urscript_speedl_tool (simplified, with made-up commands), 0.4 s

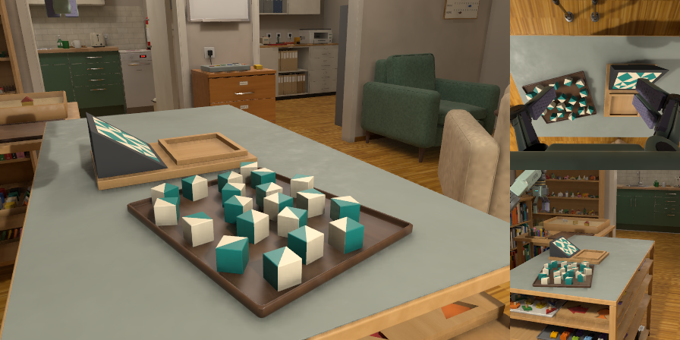R -279 -27 623, 0 100 0, -41 0 91, 120. Base. Camera 272, -1 33 94, 100 2 0

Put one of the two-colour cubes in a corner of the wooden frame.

speedl(in_tool([-0.059, -0.084, 0.139, 0.00, 0.00, 0.23]), a=5)
rq_move(97)
set_base([0.001, 0.001, 0.001])
